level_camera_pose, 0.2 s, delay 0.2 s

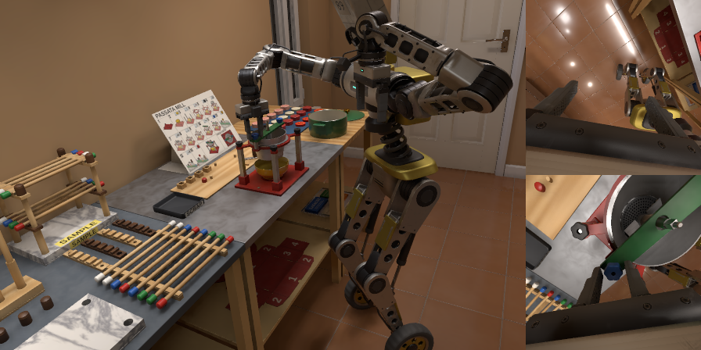R -78 485 1381, 0 100 0, 89 0 46, 36. L 249 319 1008, 0 100 0, -21 0 98, 110. Base. Camera 709, -4 43 90, 100 10 0
R481621595500600500589500546036 L562580502500600500479500598110 B500500500

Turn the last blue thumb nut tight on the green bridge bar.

R481621595500600500525500597036
